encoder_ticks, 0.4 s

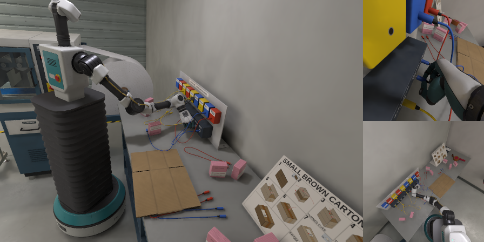R joints 22 38 61 -8 -86 123, 402 -673 62, 28 -24 -93, -65 -76 0, 0, tips 16 37 104, 19 57 107, 6 44 65, -10 41 58, -20 38 54. Torso joints 435. Base. Camera -735 -1156 764, 79 40 -47, 49 -87 9
2295,2476,2738,1962,1067,3447,0,16,37,104,19,57,107,6,44,65,-10,41,58,-20,38,54,435,0,0,2048

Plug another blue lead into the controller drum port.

2342,2468,2678,1939,1097,3432,0,22,59,89,24,34,89,6,44,65,-10,41,58,-20,38,54,435,0,0,2048
